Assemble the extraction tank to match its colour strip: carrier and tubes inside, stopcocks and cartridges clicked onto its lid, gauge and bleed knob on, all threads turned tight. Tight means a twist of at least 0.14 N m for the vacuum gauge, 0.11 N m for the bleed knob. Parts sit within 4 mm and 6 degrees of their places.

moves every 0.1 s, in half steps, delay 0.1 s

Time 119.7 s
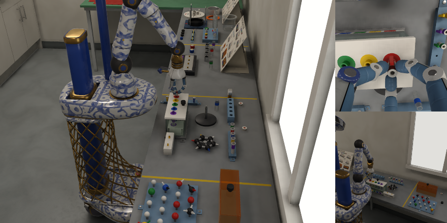C533 R508751680498600503564499577013t500487646i513508646m487507646e457627681

Rm496502501
Ri501501500
R500496500
R500476500m499501500
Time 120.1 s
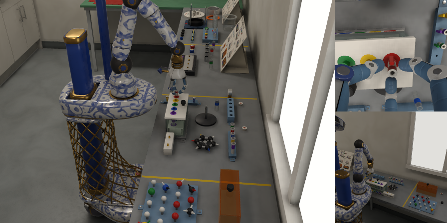C533 R508751680498600503564499577025t500480646i518511646m483510646e457627681

R498454502
R495446514500492500500t500499500
R491454533500478500500
R482490554500454500500
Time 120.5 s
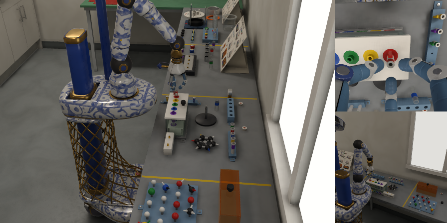C533 R508743682498600503562499579025t500480646i518511646m482511646e449625679

R476526570500430498500
R474552576502414498500
R474566574502406498500
R476570572502402498500
